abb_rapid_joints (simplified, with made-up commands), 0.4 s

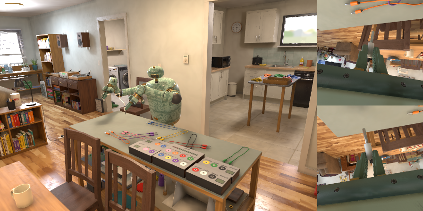R joints 86 45 -39 109 96 -106 62, 635 -220 247, 69 27 -67, -35 94 2, 13. L joints 120 57 -85 111 98 -78 60, 628 226 238, 67 -24 -70, 34 94 1, 12. Torso joints 188. Base. Camera 1433 1766 758, -57 -77 -28, -80 60 -3
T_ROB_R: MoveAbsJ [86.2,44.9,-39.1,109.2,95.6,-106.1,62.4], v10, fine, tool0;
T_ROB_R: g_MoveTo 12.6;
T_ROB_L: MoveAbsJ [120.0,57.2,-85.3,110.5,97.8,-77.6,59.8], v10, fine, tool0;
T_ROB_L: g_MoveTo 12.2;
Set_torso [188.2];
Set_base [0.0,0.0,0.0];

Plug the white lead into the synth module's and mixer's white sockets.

T_ROB_R: g_MoveTo 0.0;
T_ROB_L: g_MoveTo 0.3;
Set_base [-14.8,103.1,1.8];
